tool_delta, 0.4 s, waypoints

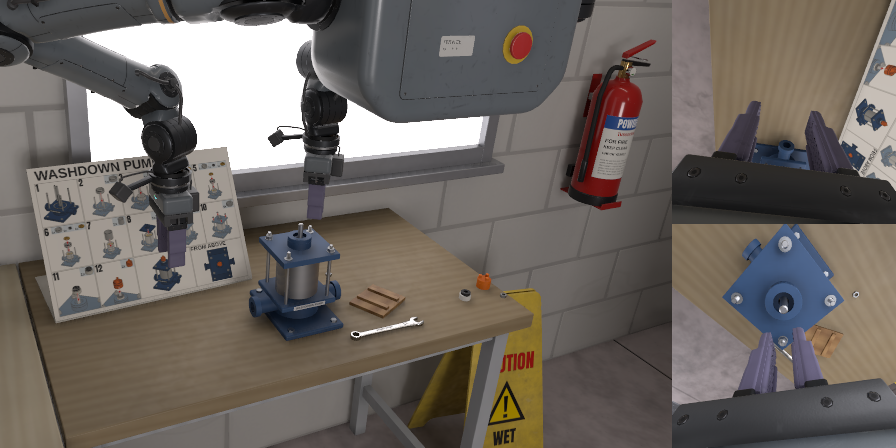R 7 551 1236, 0 100 0, 8 0 100, 21. L -239 582 1077, 0 100 0, -48 0 88, 50. Base. Camera 1570, 4 42 91, 100 -9 0

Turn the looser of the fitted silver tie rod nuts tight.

R487497504500500413500 L500500500500500500500 B500500500
